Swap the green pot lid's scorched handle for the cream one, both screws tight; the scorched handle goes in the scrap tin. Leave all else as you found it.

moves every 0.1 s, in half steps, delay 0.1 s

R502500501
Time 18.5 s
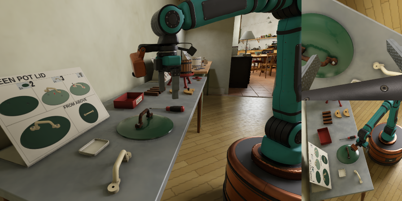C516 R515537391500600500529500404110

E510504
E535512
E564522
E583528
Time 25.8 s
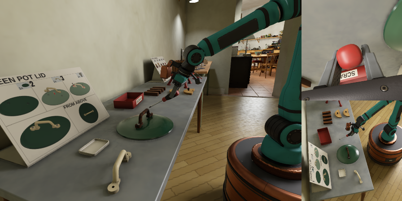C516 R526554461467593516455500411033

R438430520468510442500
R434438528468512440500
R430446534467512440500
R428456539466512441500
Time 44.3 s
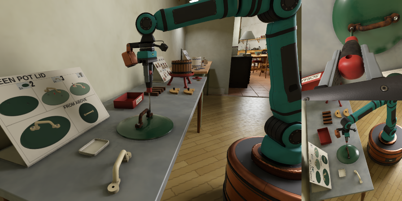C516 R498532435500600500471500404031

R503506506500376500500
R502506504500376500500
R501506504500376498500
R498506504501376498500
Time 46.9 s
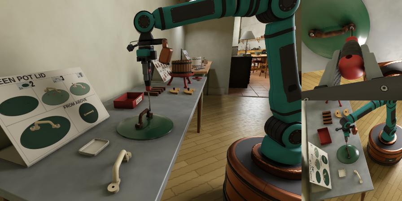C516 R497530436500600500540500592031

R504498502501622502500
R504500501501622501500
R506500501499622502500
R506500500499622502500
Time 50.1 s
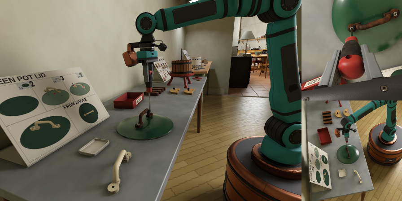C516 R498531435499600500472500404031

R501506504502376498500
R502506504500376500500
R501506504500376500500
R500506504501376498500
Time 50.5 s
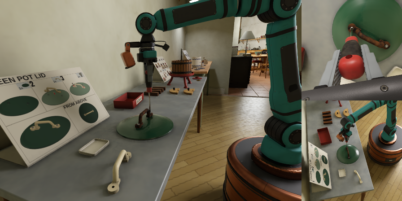C516 R498531436500600500541500409031

R498506503501376498500
R498506504501374499500
R499506503500374500500
R499506503500376500500
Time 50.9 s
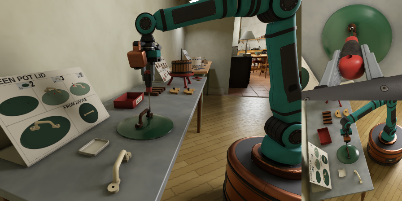C516 R498531436500600500594500466031

R498506500502376500500
R498506500502376500500
R499506498502376501500
R498506499500376500500
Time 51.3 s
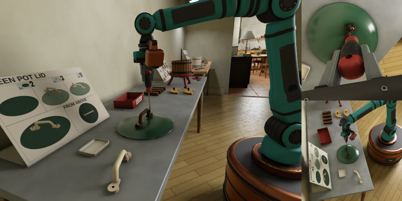C516 R497531436500600499589500545031

R498506499501376498500
R500506497500382500500
R501506497500420500500
R502506499500462500500
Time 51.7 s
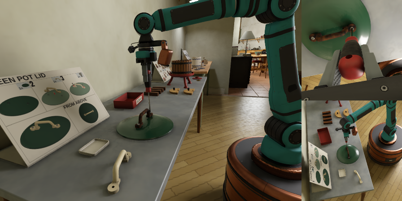C516 R497531436500600500523500597031

hold
hold
hold
R502496500
R502486500500506500500
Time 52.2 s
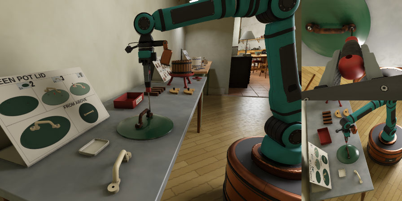C516 R497531436500600500514500599031

R502486502500544500500
R503492504500588502500
R503498503500614502500
R503498503500622500500
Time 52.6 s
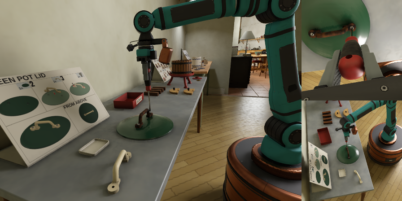C516 R497530436500600500540500592031

R504498502500622500500
R504500501500622500500
R506500501500622500500
R506500500499622502500
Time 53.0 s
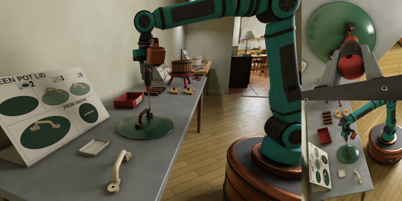C516 R497529436500600500597500525031

R506500501500622502500
R506500500500622502500
R506500499500622500500
R505500497500622500500
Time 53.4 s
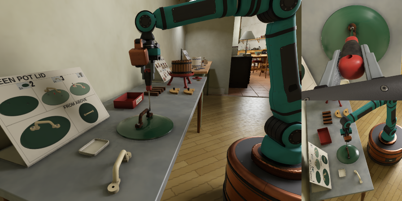C516 R498529436500600500590500457031

R505500496500622500500
R503500497500622500500
R502500497502622501500
R503500497502622501500
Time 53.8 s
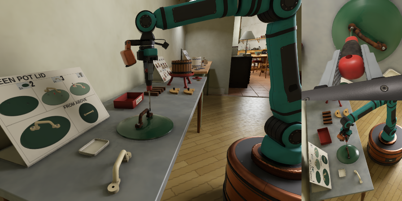C516 R498529436500600500531500405031

R502500496500622500500
R502500496500622500500
R501500496500622500500
R501500497502622499500
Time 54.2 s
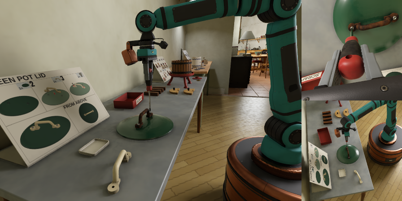C516 R498529435500600500453500412031

R499500498500624500500
R498500499500624500500
R498500499502622501500
R499500498502614501500
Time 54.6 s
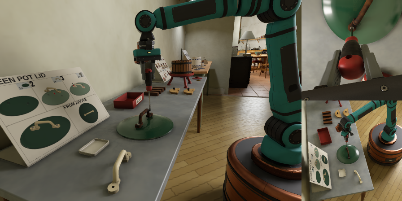C516 R498529435500600500403500474031

R500510498500578500500
R502518500500528500500
R502518501500462498500
R504508501500414500500
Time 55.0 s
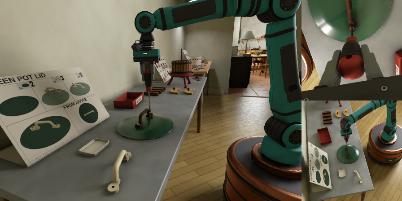C516 R498531435500600500404500526032

R504506501500386500500
R506506500500378500500
R506506501500376498500
R506506502500376500500
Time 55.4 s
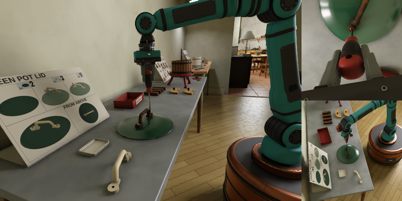C516 R498531435500600500407500464031

R505506503500376500500
R504506504499374499500
R502506503501374497500
R502506504501376497500
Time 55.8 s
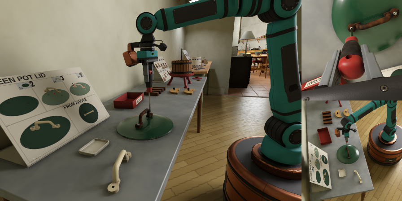C516 R498531435499600500462500407031

R503506504500376498500
R502506504500376500500
R501506504500376500500
R500506504501376498500
